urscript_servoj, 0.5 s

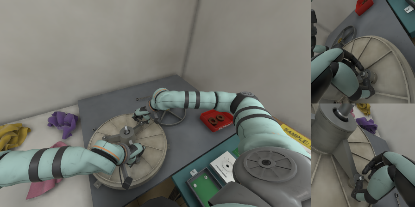R joints 51 67 -56 112 82 -56 28, 477 -190 68, 0 0 -100, 72 70 0, 11, tips 15 23 91, 15 56 91, 6 37 62. L joints 80 27 -85 118 63 -68 72, 318 -98 66, -1 1 -100, -42 91 1, 11, tips 14 -23 90, 15 -56 91, 5 -36 62. Torso joints 277. Base. Head -30 38. Camera 116 -44 561, 62 -39 -68, -49 -87 5
servoj([0.8916, 1.1693, -0.9698, 1.9576, 1.4226, -0.9740, 0.4829]) # right
rq_move(221) # right
set_thumb([0.015, 0.023, 0.091]) # right
set_index([0.015, 0.056, 0.091]) # right
set_middle([0.006, 0.037, 0.062]) # right
servoj([1.3915, 0.4671, -1.4800, 2.0640, 1.0951, -1.1934, 1.2616]) # left
rq_move(221) # left
set_thumb([0.014, -0.023, 0.090]) # left
set_index([0.015, -0.056, 0.091]) # left
set_middle([0.005, -0.036, 0.062]) # left
set_torso([0.277])
set_base([0.000, 0.000, 0.0000])
set_head([-0.5170, 0.6658])

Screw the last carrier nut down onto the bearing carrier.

servoj([0.8935, 1.1661, -0.9711, 1.9555, 1.4215, -0.9763, 0.4849]) # right
rq_move(220) # right
set_index([0.015, 0.056, 0.092]) # right
servoj([1.3728, 0.2877, -1.4781, 2.0765, 1.1817, -1.9024, 2.2458]) # left
rq_move(248) # left
set_thumb([0.015, -0.026, 0.090]) # left
set_index([0.016, -0.047, 0.091]) # left
set_base([0.000, 0.000, 0.0001])
set_head([-0.5188, 0.6652])
